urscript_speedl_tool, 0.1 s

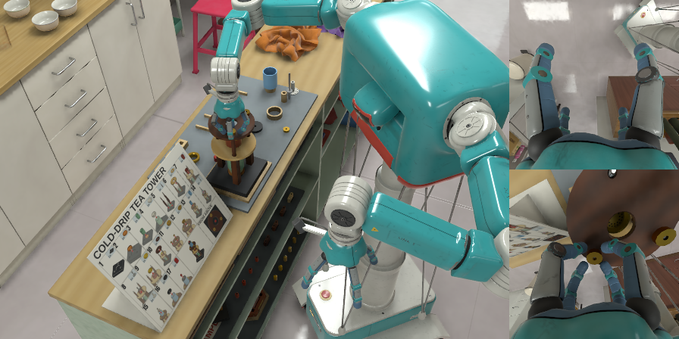R -117 1051 1134, 0 100 0, 100 0 0, 31, tips 0 -22 123, 23 0 123, 0 22 123, -22 0 123. L 124 905 561, 0 100 0, -34 0 94, 126, tips 0 73 123, 73 0 123, 0 -73 123, -73 0 123. Base. Camera 2118, -4 73 68, 100 5 0

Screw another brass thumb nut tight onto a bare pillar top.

speedl(in_tool([0.003, 0.003, 0.003, 0.00, 0.05, -2.17]), a=5) # right
rq_move(192) # right
set_thumb([0.000, 0.000, 0.000]) # right
set_index([0.000, 0.000, 0.000]) # right
set_middle([0.000, 0.000, 0.000]) # right
set_ring([0.000, 0.000, 0.000]) # right
speedl(in_tool([0.000, 0.000, 0.000, 0.00, 0.00, 0.00]), a=5) # left
rq_move(0) # left
set_thumb([0.000, 0.000, 0.000]) # left
set_index([0.000, 0.000, 0.000]) # left
set_middle([0.000, 0.000, 0.000]) # left
set_ring([0.000, 0.000, 0.000]) # left
set_base([0.000, 0.000, 0.00])
